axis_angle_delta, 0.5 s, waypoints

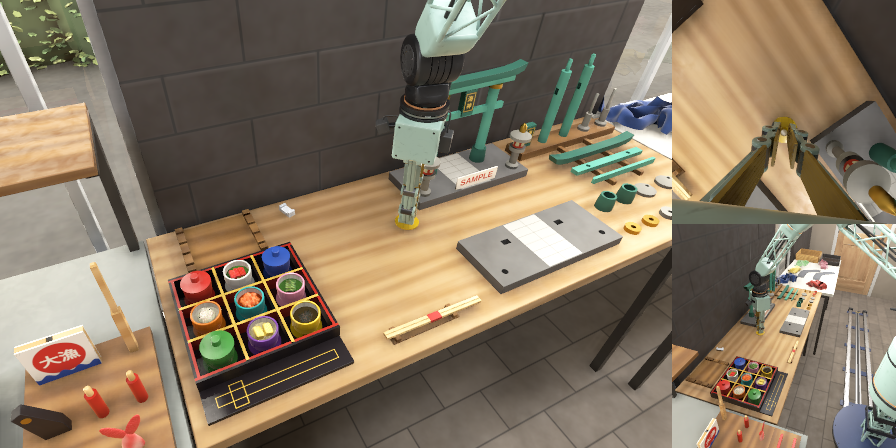R -131 -848 838, 0 0 -100, -70 -71 0, 14. Base. Camera 349 -229 1468, -33 -68 -66, -90 43 1

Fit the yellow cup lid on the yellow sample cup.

position: 0.1 0.1 2.2; gripper: 0.7
base: 0.0 0.0 0.0
